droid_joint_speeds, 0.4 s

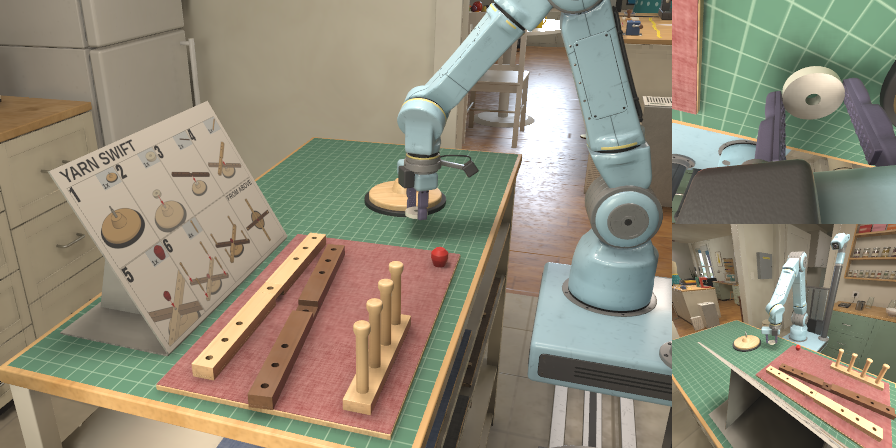R joints -8 12 -1 129 -11 45 -42, 415 43 53, 0 0 -100, 60 -80 0, 43. Torso joints 454. Base. Camera 152 1213 551, 32 -86 -40, -94 -34 -2

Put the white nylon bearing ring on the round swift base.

[0.07, -0.04, -0.02, -0.08, -0.04, 0.15, -0.13, 0.55, 0.000, 0.000, 0.000, 0.000]
